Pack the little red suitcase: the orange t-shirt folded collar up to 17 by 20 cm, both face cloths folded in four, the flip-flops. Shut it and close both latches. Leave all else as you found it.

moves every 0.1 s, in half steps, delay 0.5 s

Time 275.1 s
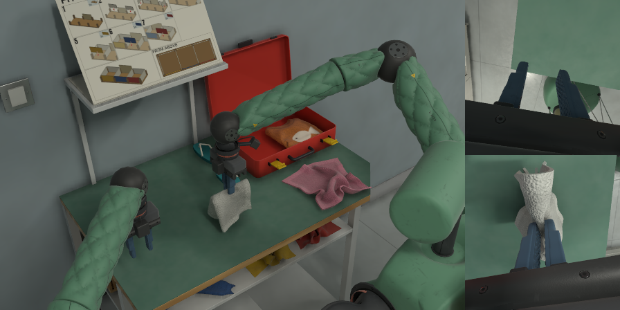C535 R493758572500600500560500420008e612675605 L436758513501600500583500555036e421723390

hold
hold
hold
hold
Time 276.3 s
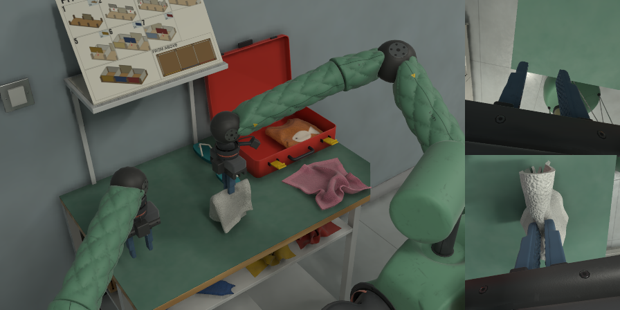C535 R493758572500600500560500420008e612675605 L436758513501600500583500555036e421723390

hold
hold
hold
hold
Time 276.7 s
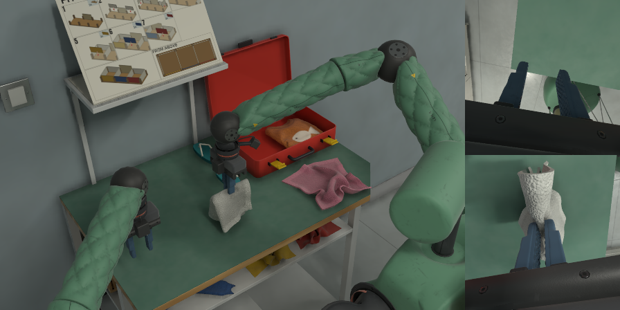C535 R493758572500600500560500420008e612675605 L436758513501600500583500555036e421723390

hold
hold
hold
hold
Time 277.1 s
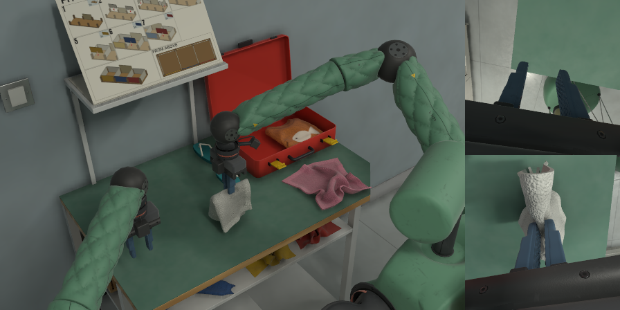C535 R493758572500600500560500420008e612675605 L436758513501600500583500555036e421723390

hold
hold
hold
hold
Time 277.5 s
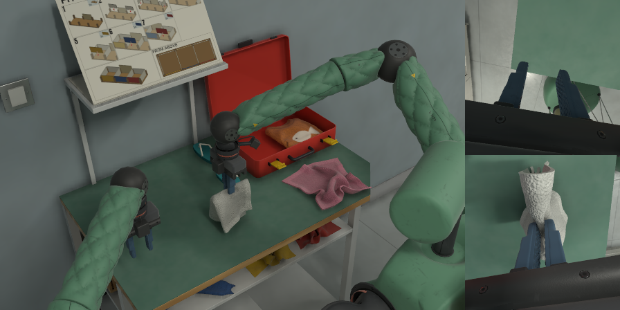C535 R493758572500600500560500420008e612675605 L436758513501600500583500555036e421723390

hold
hold
hold
R514488512
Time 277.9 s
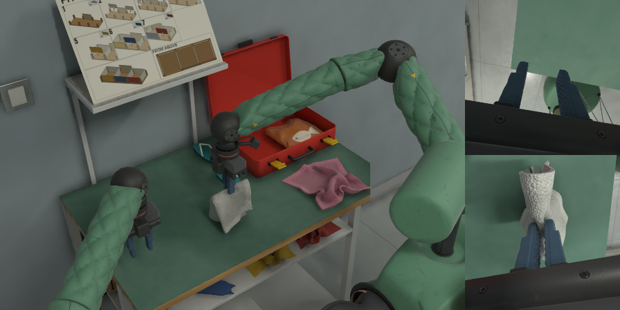C535 R493758572500600500560500420008e612675605 L436758513501600500583500555036e421723390

R528478526500502500500
R543466545502504501500
R554458557e553492511
R555458562502504501500e556494511
